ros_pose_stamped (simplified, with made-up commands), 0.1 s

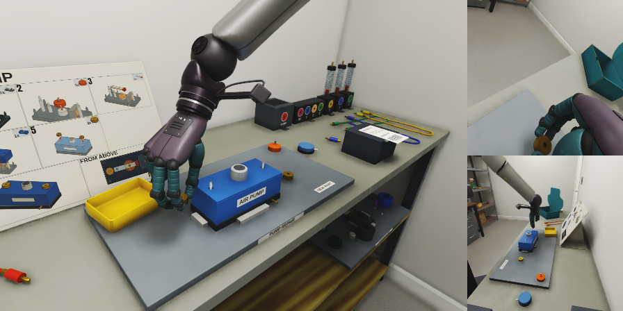R 455 349 93, 0 0 -100, -57 82 0, 18, tips 15 29 124, 24 60 125, 6 64 125, -10 41 61, -22 40 55. Camera 72 455 369, 80 -41 -45, -43 -90 5
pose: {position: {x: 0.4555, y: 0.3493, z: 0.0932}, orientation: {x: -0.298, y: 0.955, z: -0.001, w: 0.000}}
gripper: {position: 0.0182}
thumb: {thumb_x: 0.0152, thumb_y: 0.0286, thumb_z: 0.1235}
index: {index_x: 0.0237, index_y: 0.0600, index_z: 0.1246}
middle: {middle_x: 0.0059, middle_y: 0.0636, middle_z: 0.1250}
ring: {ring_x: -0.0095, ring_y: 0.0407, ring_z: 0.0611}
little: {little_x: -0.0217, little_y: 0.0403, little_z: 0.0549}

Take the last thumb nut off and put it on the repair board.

pose: {position: {x: 0.4486, y: 0.3632, z: 0.0662}, orientation: {x: -0.197, y: 0.980, z: 0.002, w: 0.002}}
gripper: {position: 0.0034}
thumb: {thumb_x: 0.0154, thumb_y: 0.0314, thumb_z: 0.1229}
index: {index_x: 0.0235, index_y: 0.0589, index_z: 0.1243}
middle: {middle_x: 0.0059, middle_y: 0.0615, middle_z: 0.1243}
ring: {ring_x: -0.0096, ring_y: 0.0407, ring_z: 0.0611}
little: {little_x: -0.0216, little_y: 0.0404, little_z: 0.0548}
